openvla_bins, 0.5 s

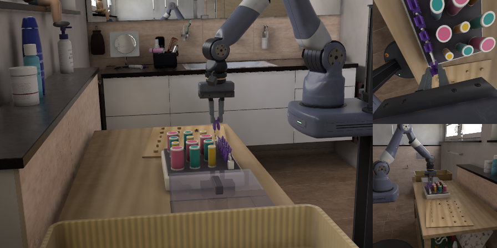R 98 -17 1466, 2 97 24, -100 4 -8, 17. Base. Camera 1256, -3 -97 -23

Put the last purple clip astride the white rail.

133 139 120 128 126 127 28 128 128 128
